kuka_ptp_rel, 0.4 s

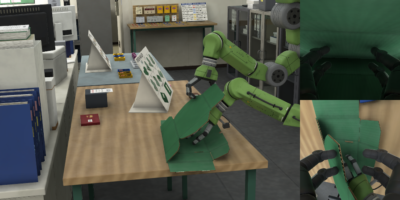R joints -7 -30 71 85 133 141 -43, 469 -121 126, 28 16 -95, -96 5 -28, 45, tips 18 -30 131, 18 30 131, -18 30 131, -18 -30 130. L joints -33 -6 10 108 133 85 96, 532 15 29, 72 -3 -69, 3 100 -1, 80, tips 18 48 146, 18 -48 147, -18 -48 147, -18 48 147. Torso joints 669. Base. Camera 790 1611 605, -6 -96 -26, -100 8 -4

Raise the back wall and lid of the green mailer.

R: PTP_REL {A1 0.73, A2 9.99, A3 -2.60, A4 -3.96, A5 2.15, A6 -4.53, A7 1.49}
L: GRIP(76.7)
